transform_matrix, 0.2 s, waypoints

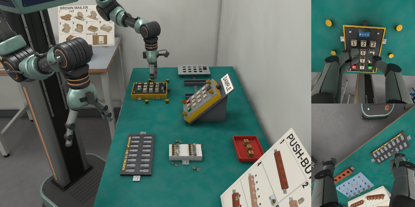R 476 -204 202, 0 0 -100, 0 100 0, 126, tips 0 -75 146, 12 74 147, -12 74 147. L 287 343 87, 1 0 -100, 57 -82 1, 19, tips 0 18 146, 12 -18 146, -12 -17 147. Base. Camera 1031 -570 679, -53 66 -54, 79 61 -4
right matrix: -1.000 0.000 -0.002 0.476 0.000 1.000 -0.001 -0.204 0.002 -0.001 -1.000 0.202; gripper: 0.126; thumb: 0.000 -0.075 0.146; index: 0.012 0.074 0.147; middle: -0.012 0.074 0.147
left matrix: 0.821 0.571 0.006 0.287 0.571 -0.821 -0.003 0.343 0.003 0.006 -1.000 0.087; gripper: 0.019; thumb: 0.000 0.018 0.146; index: 0.012 -0.018 0.146; middle: -0.012 -0.017 0.147
base: 0.000 0.000 0.000

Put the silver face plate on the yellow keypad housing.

right matrix: -1.000 0.000 -0.001 0.476 0.000 1.000 0.000 -0.204 0.001 0.000 -1.000 0.202
left matrix: 0.826 0.563 -0.004 0.287 0.563 -0.826 0.001 0.343 -0.003 -0.003 -1.000 0.087; gripper: 0.091; thumb: 0.000 0.059 0.145; index: 0.012 -0.058 0.146; middle: -0.012 -0.058 0.146
base: 0.000 0.000 0.001
